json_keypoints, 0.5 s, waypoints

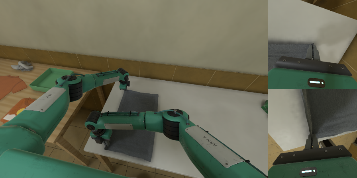R 344 222 826, -15 -20 -97, 2 -98 19, 3. L 796 226 827, 25 0 -97, 97 1 25, 3. Base. Head 12 46. Camera 136 19 1544, 68 14 -72, 20 -98 0
{"right": {"points": [362.0, 245.2, 942.4, 343.5, 233.1, 823.9, 344.0, 210.4, 828.4]}, "left": {"points": [766.1, 225.4, 943.4, 807.6, 225.8, 830.2, 785.3, 225.7, 824.4]}, "base": [0.0, 0.0, 0.000], "head": [0.202, 0.801]}

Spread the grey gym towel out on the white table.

{"right": {"points": [361.5, 250.6, 947.1, 343.0, 259.2, 824.4, 344.3, 195.2, 837.1]}, "left": {"points": [766.3, 225.8, 943.7, 808.3, 226.2, 830.7, 785.4, 226.0, 824.7]}, "base": [0.1, 0.1, 0.000], "head": [0.200, 0.801]}
